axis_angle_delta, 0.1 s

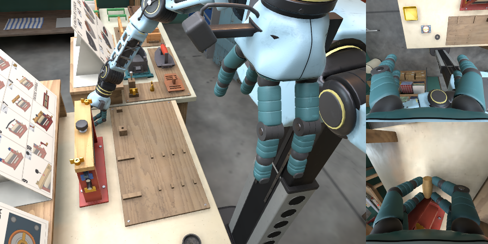R 547 -375 834, 49 15 -86, -86 -4 -50, 13, tips 18 -14 131, 19 16 131, -19 15 130, -19 -13 130. L 272 280 1418, 0 0 -100, 0 -100 0, 112, tips 19 66 131, 19 -66 131, -19 -66 131, -19 66 131. Base. Camera 418 487 1636, -21 -69 -69, -97 22 7

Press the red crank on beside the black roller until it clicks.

right position: 0.0 0.7 0.0; rotation: 0.93 -0.13 0.35 0.1; gripper: 0.0; thumb: 0.0 1.1 -0.4; index: 0.1 -2.3 -1.1; middle: 0.1 -2.2 -1.1; ring: 0.1 1.9 -0.9
left position: 0.0 0.0 0.0
base: 0.0 0.0 0.0
